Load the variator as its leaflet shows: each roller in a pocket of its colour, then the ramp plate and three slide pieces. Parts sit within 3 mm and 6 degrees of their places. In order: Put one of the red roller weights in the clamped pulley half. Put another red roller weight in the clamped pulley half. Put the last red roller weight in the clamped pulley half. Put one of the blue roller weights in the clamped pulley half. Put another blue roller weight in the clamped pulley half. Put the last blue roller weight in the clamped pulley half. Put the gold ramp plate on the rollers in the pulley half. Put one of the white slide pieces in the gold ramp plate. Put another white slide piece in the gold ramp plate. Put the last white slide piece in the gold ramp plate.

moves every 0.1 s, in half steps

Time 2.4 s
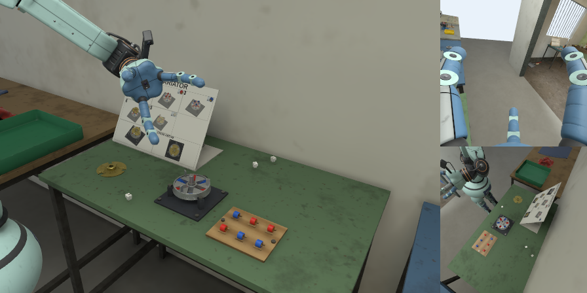C528 R472561411549507413416529455142t500418647i571541647m429541647e376508436

Rt500501500i499500500m501500500
R500502506509500498500t500512500i490494500m510494500
R501508517524498495500
R502512523534498491500t500510499i491495499m509495499
R501512525538498490500t500507499i491495499m509495499
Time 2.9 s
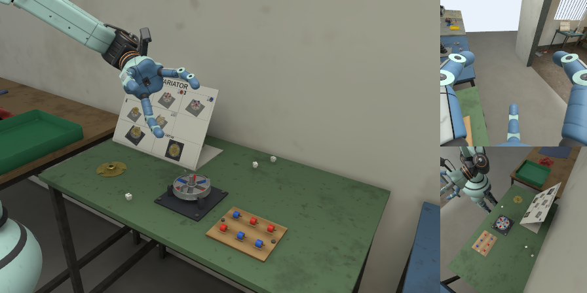C528 R473563414550521416418541461121t500431647i559534647m441534647e374507435

R503512526538500492500t500506500i490495500m510495500
R502512523538500492500t500505500i490494500m510494500
R502512523538500492500t500506500i489494500m511494500
R502512523537502494500t500507500i490494500m510494500
R504514524537504494500t500508500i490494500m510494500
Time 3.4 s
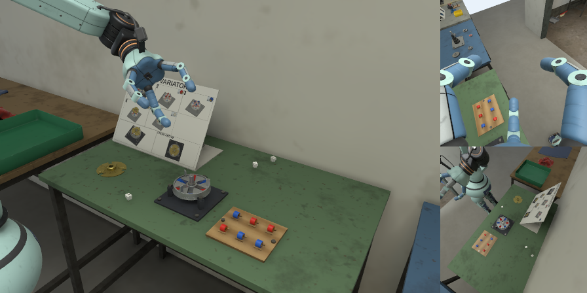C528 R473568421551545427421557480090t500441646i544525647m456525647e369506432

R504514522537504494500t500509500i490494500m510494500
R502514521539504495500t500509500i490494500m510494500
R500514521539504495500t500509500i490494500m510494500
R502512523537506494500t500511500i490494500m510494500
R502512523537508496500t500512500i489494500m510494500
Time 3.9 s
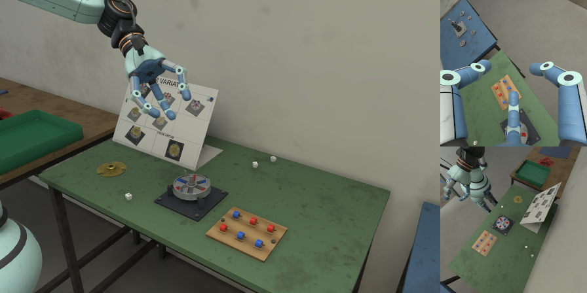C528 R474572428551565444424564505057t500457647i529517647m471517647e365505431

R504516522538508498500t500512500i489494500m511494500
R504516522538508498500t500512500i495497500m505497500
R502514521536508498500t500512500i496497500m505497500
R502514521536508498500t500506500i499499500m501499500
R502514521537510500500t500506498i488493496m512493496
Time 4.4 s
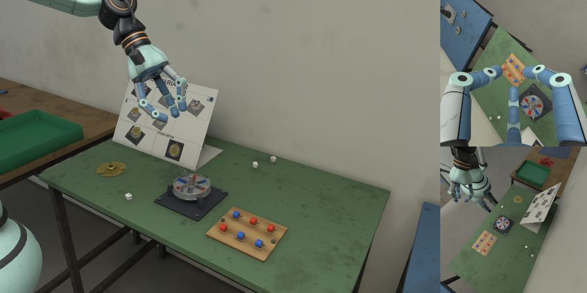C528 R474577435548581465426558534033t500473647i521512647m479512647e364505430

R503516520537510502500t500505500i499499500m501499500
R503516520537510502500t500508498i491495496m509495496
R503516520537510502500t500514494i485492491m515492491
R503516520537512502500t500499501i504503501m496502501
R503516520534512504500t500495503
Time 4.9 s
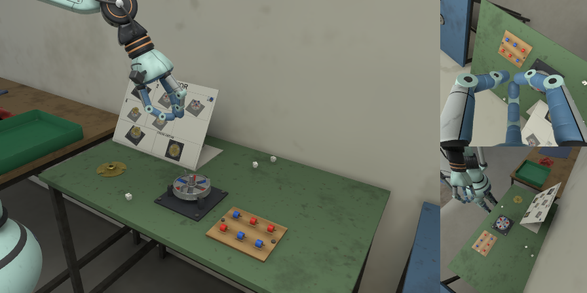C528 R475582441543590489430541559013t500482644i511507643m489507643e364505430

R504516522534512506500
R505518520536512506500
R503520520538512507500i502501501
R503518520535512508500
R503518520535510508500
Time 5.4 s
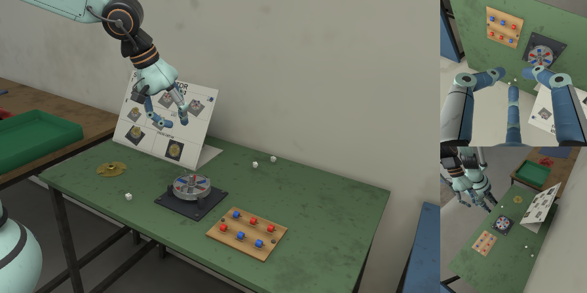C528 R475587447537592515437513576029t500477647i520512647m481511646e368505430

R505518518535512510500
R505520518535512510500
R505520518534510512500
R506522516534510512500
R506522516534512512500
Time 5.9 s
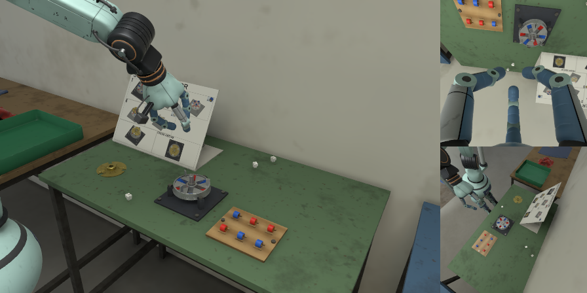C528 R477592453530587540446481582029t500477647i520512647m481511646e375506430

R505516512524508509500
R503506505511504505500
hold
R498500499
hold
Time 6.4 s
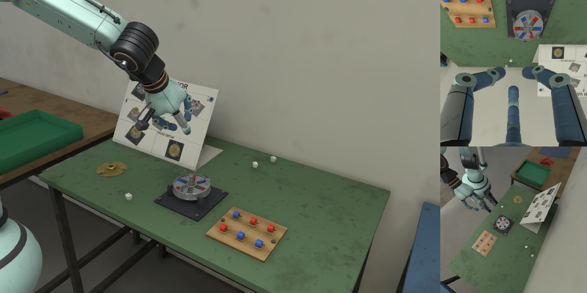C528 R477594454529584546449473582029t500477647i520512647m481511646e378507429

hold
R500502500
R500510500e500508500
R498522499e499524502
R499534498e497540503
R499542498e497548503
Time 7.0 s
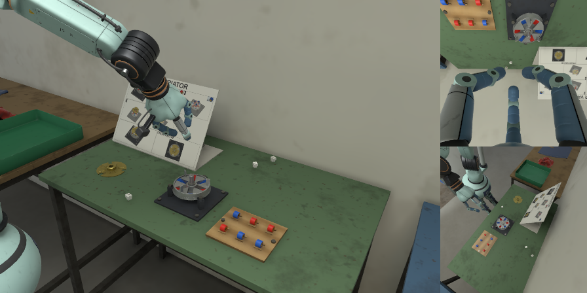C528 R477599454529584545449473582029t500477647i520512647m481511646e378512430

R500548500e499548502
R501550502e501546502
R501544502e501544502
R500540500e499542502
R500538500e499540502
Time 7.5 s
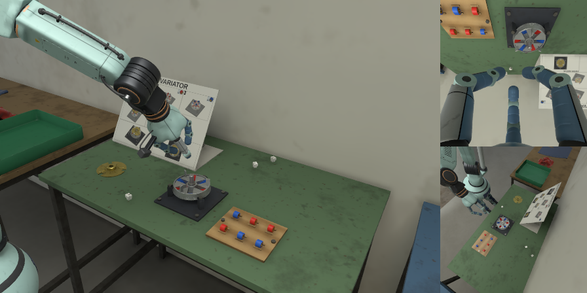C528 R477611454529584546449473582029t500477647i520512647m481511646e378524430

R500536500e499540502
R502536501e499540502
R502540501e501540502
R499540502e501540504
R499540502e501538504
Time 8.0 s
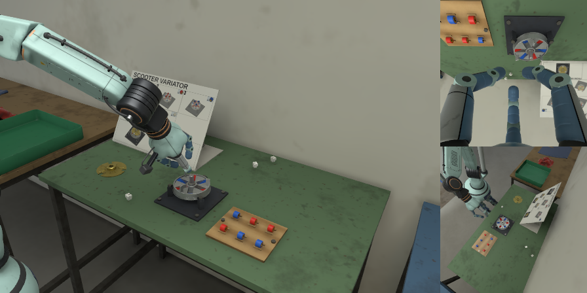C528 R477622454529584546449473582029t500477647i520512647m481511646e378535431

R500540500e501540504
R500542500e501542504
R500540500e500542506
R500534500e498542508
R500522500e496534507
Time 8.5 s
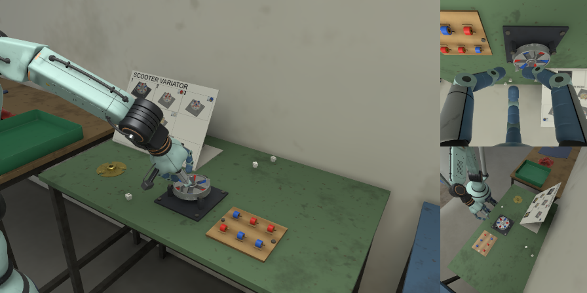C528 R477633454529584546449473582029t500477647i520512647m481511646e378546432

hold
hold
hold
hold
hold
hold
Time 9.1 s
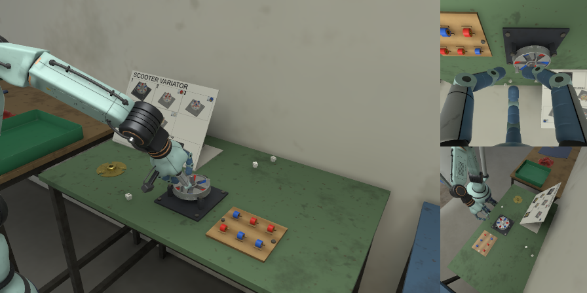C528 R477633454529584546449473582029t500477647i520512647m481511646e378548433

B500498500
B501493500
B502488500
B503483500
B504479500
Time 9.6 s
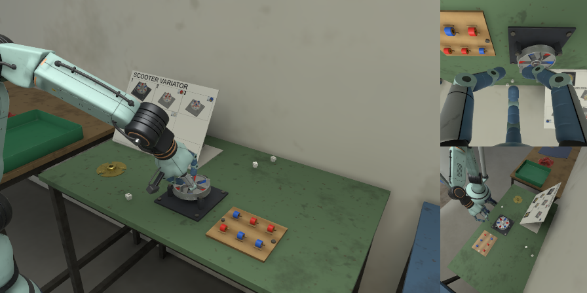C528 R481634453529584546449473582029t500477647i520512647m481511646e382548431

B505475499
B505471499
B505468500
B505466500
B506465499
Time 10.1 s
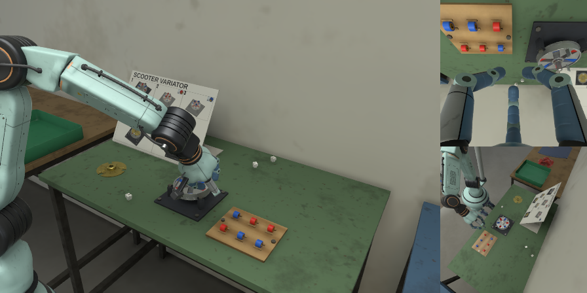C528 R497634447529584546449473582029t500477647i520512647m481511646e398548426

B506464499
B506463500
B506463500
B506464499
R500500500 B506466499
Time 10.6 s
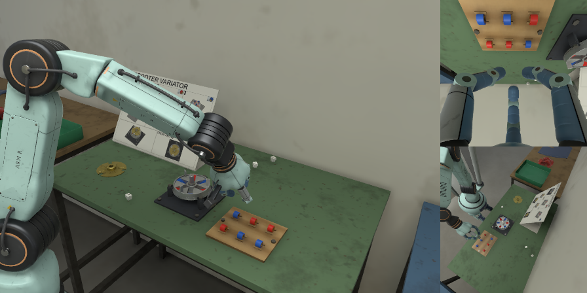C528 R516634439529584546450473582029t500477647i520512647m481511646e417548419

B506468500
B505470500
B504474500
B504478500
B503482500
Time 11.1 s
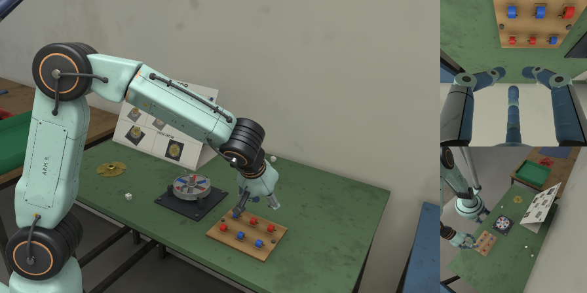C528 R531634434529584546450473582029t500477647i520512647m481511646e431548413

B503486499
B502491499
hold
hold
hold
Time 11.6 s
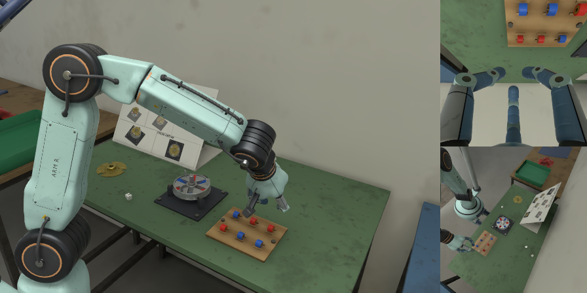C528 R534634433529584546450473582029t500477647i520512647m481511646e435548412

hold
hold
R499512504
R498526508
R500536506500498500500
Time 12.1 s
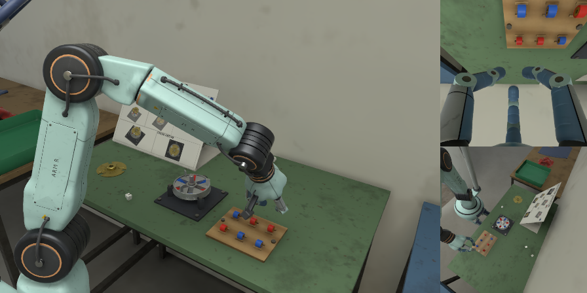C528 R534636433529584545450473582029t500477647i520512647m481511646e436549412

R501536502
R502524501
R500506500
hold
hold
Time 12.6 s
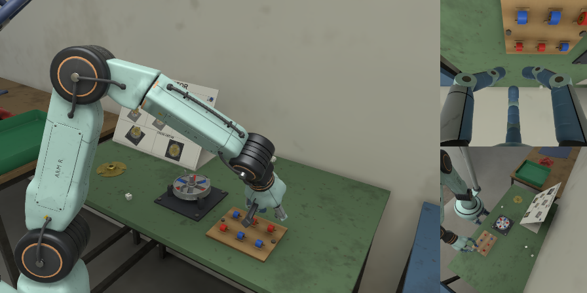C528 R534641434529584546449473582029t500477647i520512647m481511646e439549412

R503520513
R507538527
R509550534
R508556538
R506558531
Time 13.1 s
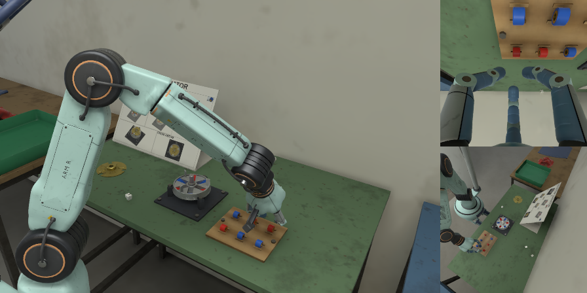C528 R536652441528584546449473582029t500477647i520512647m481511646e444551414

R505550520
R504546509
R501540502
R500532500
R500524500
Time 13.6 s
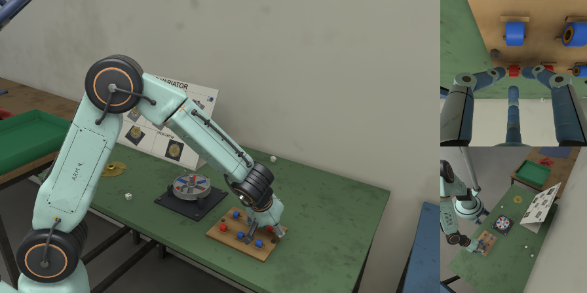C528 R536663443528584546449473582029t500477647i520512647m481511646e451554415

R500512500
hold
hold
Rt500506500i495497500m504498501
Rt500512500i490494500m510495501
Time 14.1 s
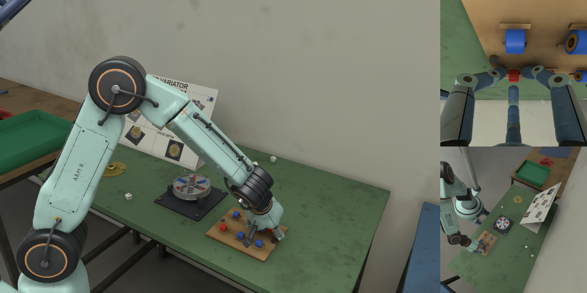C528 R536665443529584546449473582024t500481647i518510647m482510647e452555415

Rt500511500i490494500m510494500
Rt500504499i495497498m505497498
Rt500502497m502499497
Ri496497496
Rm500500499
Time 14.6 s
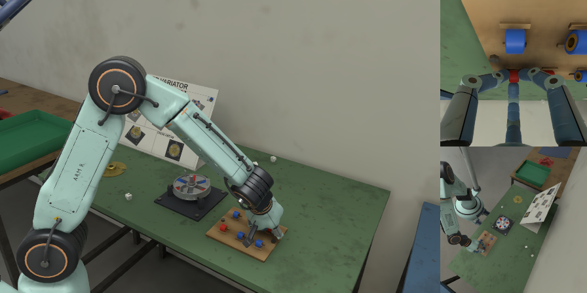C528 R536665443529584546449473582014t500485646i514509646m488507645e452555415

Ri497497498
hold
R500498500
R498484501499502502500
R495470505500508506500
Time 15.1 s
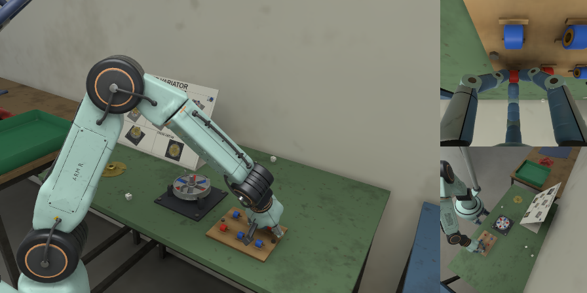C528 R536662444528585545451472582014t500485646i514509646m488507645e451554415

R484466512499518512500
R474470520498526516500
R468474526499530518500
R465478528499532518500i497496498m500501500
R465480528497532518500
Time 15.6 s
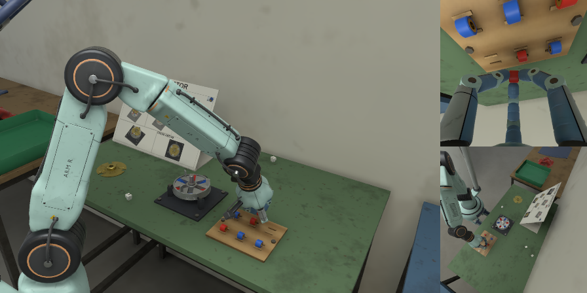C528 R528655449526589537478469592014t500485646i514509646m488507645e441551416

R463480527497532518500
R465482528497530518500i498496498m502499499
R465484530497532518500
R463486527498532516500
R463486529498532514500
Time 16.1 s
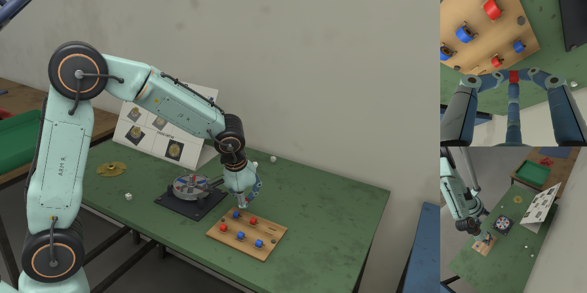C528 R518651456522594526511471595014t500485646i515508646m488507645e433549417

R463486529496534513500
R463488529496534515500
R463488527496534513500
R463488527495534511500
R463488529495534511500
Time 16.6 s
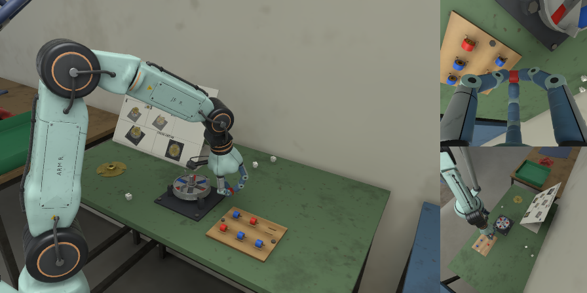C528 R508647464518597515543478588014t500485646i515508646m488507645e429548416

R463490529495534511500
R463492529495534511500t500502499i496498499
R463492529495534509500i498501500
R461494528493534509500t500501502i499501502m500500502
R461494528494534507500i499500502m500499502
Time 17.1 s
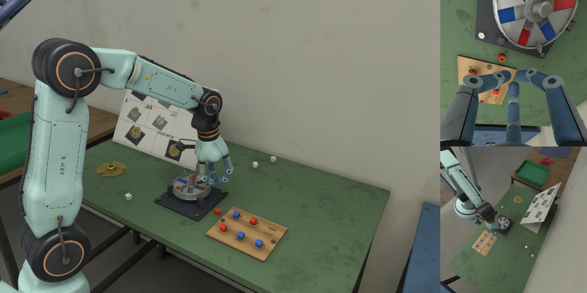C528 R497645471513599504570488570010t500487646i511506646m489507646e428548417

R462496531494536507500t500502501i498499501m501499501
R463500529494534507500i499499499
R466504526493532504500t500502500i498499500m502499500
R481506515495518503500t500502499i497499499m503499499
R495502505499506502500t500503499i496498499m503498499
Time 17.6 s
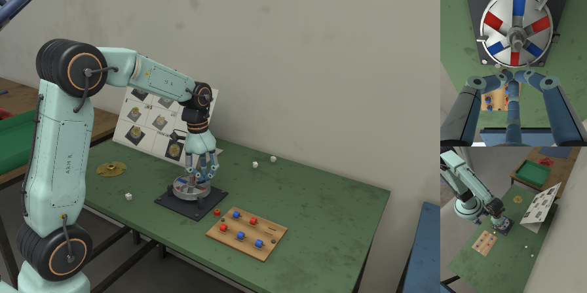C528 R489646477510599496586493551004t500490646i508505646m491505646e429549420

Rt500501500i499500500m501500500
Rt500502499i498499499m502498499
Rt500494501i505503501m495503501
R511504489501496502500t500485501i513507501m487507501
R525508472505492505500t500486501i513507501
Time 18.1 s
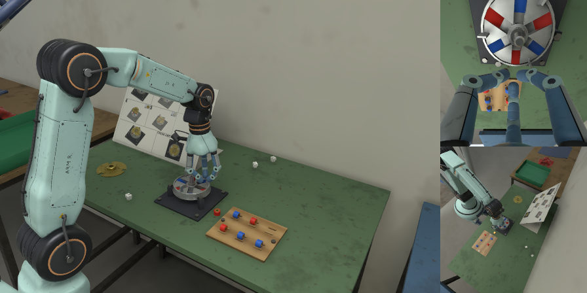C528 R491646475509600497585494552019t500481647i514508646m485508646e429549420

R537522458510488509500
R545540452511484511500
R535552464512484510500
R519554483510488507500
R506538493505492505500
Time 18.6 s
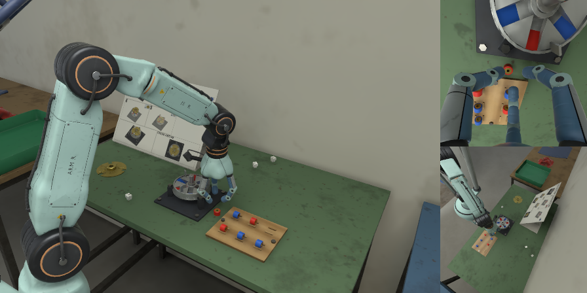C528 R499658467499600508579496562031t500476647i521512646m479512647e435550421

R502516499
hold
hold
R500510500
R500524500
